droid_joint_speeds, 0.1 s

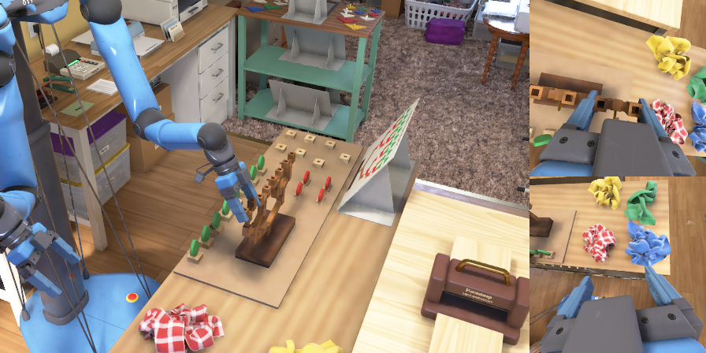R joints 55 0 130 39 -109 -50, 389 -428 268, 61 16 -78, 26 -97 0, 94. L joints -25 29 86 -8 -86 24, 657 -12 240, 50 -7 -86, 1 -100 8, 71. Torso joints 765. Base. Camera 1135 -1088 1204, -30 75 -59, 92 39 3

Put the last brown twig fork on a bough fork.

[0.00, 0.00, -0.01, 0.00, 0.00, 0.00, 0.00, -0.07, 0.07, -0.19, -0.13, -0.01, 0.02, 0.34, 0.000, 0.000, 0.000, 0.00]
